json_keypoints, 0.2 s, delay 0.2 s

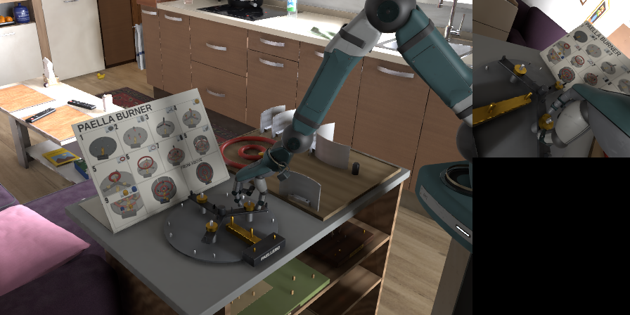R 495 -272 63, 0 0 -100, 83 -56 0, 20, tips 14 23 124, 17 71 125, 6 44 74. Base. Camera 778 742 751, -21 -86 -46, -97 23 1
{"arm": {"points": [494.8, -272.4, 183.1, 478.2, -261.3, 63.1, 511.1, -283.3, 63.1], "thumb": [14.3, 22.9, 124.3], "index": [17.0, 71.2, 125.4], "middle": [6.0, 43.6, 73.9]}, "base": [0.0, 0.0, 0.000]}

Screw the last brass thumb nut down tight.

{"arm": {"points": [493.8, -273.5, 182.5, 475.5, -261.1, 62.6, 511.7, -285.7, 62.5], "thumb": [15.2, 19.8, 124.3], "index": [16.0, 74.1, 125.4], "middle": [5.8, 43.7, 74.3]}}
